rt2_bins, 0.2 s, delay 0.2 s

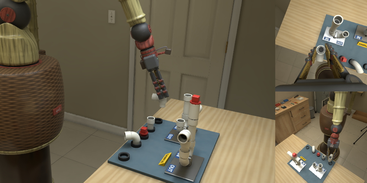R 597 216 167, 38 8 -92, 20 -98 0, 31. Camera 800 -898 585, -26 90 -35, 96 29 4

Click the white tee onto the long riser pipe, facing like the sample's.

0 131 126 136 128 129 99 255
